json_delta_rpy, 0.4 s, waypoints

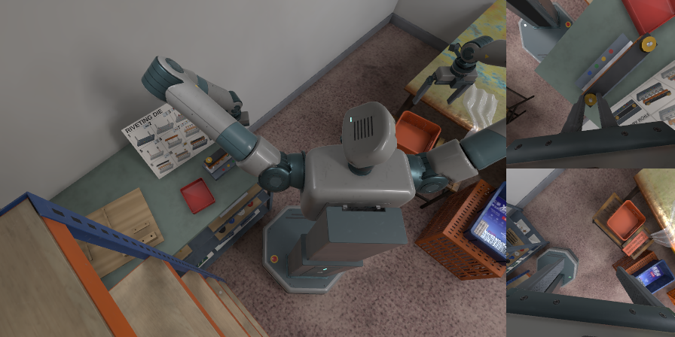R 452 -415 314, 0 0 -100, 0 -100 0, 128. L 382 405 125, 0 0 -100, -13 99 0, 28. Base. Camera -296 279 1253, 42 4 -91, 3 -100 -3

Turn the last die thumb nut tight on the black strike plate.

{"right": {"position": {"x": 0.1, "y": 0.1, "z": -0.1}, "rotation": {"roll": -0.1, "pitch": 0.0, "yaw": 0.0}}, "left": {"position": {"x": 0.1, "y": 0.1, "z": 0.3}, "rotation": {"roll": 0.0, "pitch": 0.1, "yaw": -1.0}, "grip": 0.43}, "base": {"forward": 0.0, "left": 0.2, "turn_left": 0.0}}
